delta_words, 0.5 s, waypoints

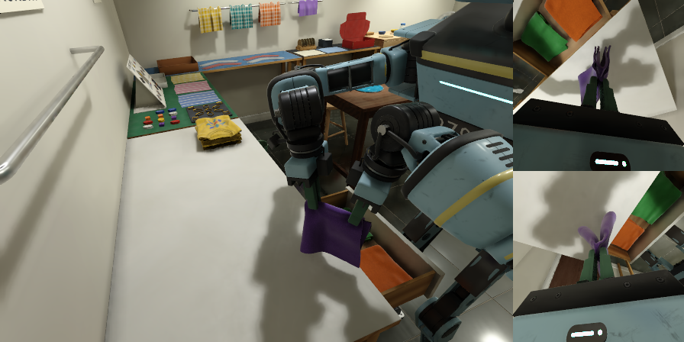R 106 384 436, 17 98 -11, 52 0 85, 7. L 181 385 388, -16 98 10, -53 0 -85, 8. Base. Camera 1349, -3 56 83, 100 5 0

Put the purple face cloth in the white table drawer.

R right 16 down 1 away 10 cw 9 tipleft 1 close 3 L right 10 cw 9 close 3 B500500500
